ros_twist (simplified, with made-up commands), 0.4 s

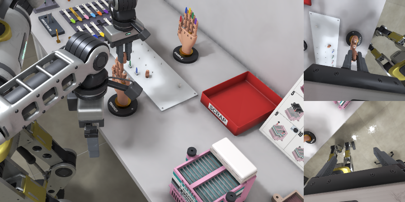R 296 -274 1157, 0 0 -100, 0 -100 0, 110. L 379 116 1034, 0 0 -100, -89 -45 0, 15. Base. Camera 334 -767 1758, 11 68 -72, 99 -10 6

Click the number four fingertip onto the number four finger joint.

right_twist: {linear: {x: 0.000, y: 0.000, z: 0.000}, angular: {x: 0.00, y: 0.00, z: 0.00}}
right_gripper: {position: 0.110}
left_twist: {linear: {x: 0.001, y: 0.000, z: -0.101}, angular: {x: 0.00, y: 0.00, z: 0.02}}
left_gripper: {position: 0.000}
cmd_vel: {linear: {x: 0.000, y: 0.000}, angular: {z: 0.000}}
